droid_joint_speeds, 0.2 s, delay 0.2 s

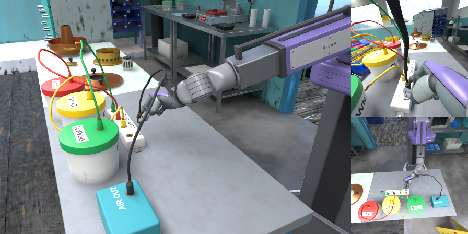R joints 19 75 110 -56 -48 135, 691 -345 94, 65 -25 -72, -34 -94 2, 0, tips 15 40 122, 16 65 123, 7 32 70, -8 29 64, -18 31 56. Torso joints 697. Base. Camera 1084 356 521, -53 -70 -47, -80 60 0

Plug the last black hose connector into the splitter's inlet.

[0.00, 0.00, -0.001, 0.00, 0.00, 0.01, 1.00, 0.000, 0.000, 0.000, 0.000, 0.000, 0.000, 0.000, 0.000, 0.000, 0.000, 0.000, 0.000, 0.000, 0.000, 0.000, 0.000, 0.000, 0.000, 0.00]
